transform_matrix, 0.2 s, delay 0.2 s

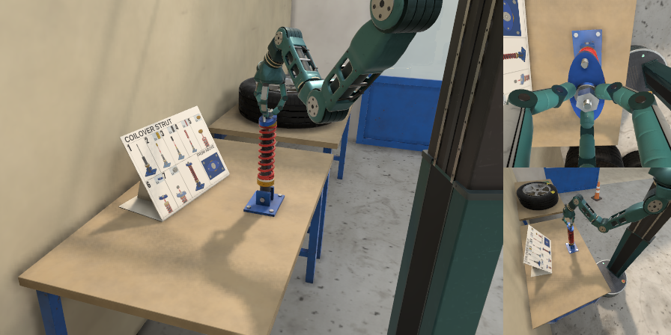R 292 -476 1044, 0 0 -100, -62 79 -1, 29, tips 0 -25 152, 17 10 153, -21 12 153. Base. Camera 408 874 1450, -4 -91 -41, -100 4 2
matrix: -0.788 -0.616 0.004 0.292 -0.616 0.788 -0.004 -0.476 0.000 -0.006 -1.000 1.044; gripper: 0.029; thumb: 0.000 -0.025 0.152; index: 0.017 0.010 0.153; middle: -0.021 0.012 0.153
base: 0.000 0.000 0.000

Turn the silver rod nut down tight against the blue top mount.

matrix: -0.786 -0.618 0.001 0.292 -0.618 0.786 -0.005 -0.476 0.003 -0.004 -1.000 1.044; gripper: 0.033; thumb: 0.000 -0.025 0.153; index: 0.021 0.012 0.153; middle: -0.023 0.013 0.152
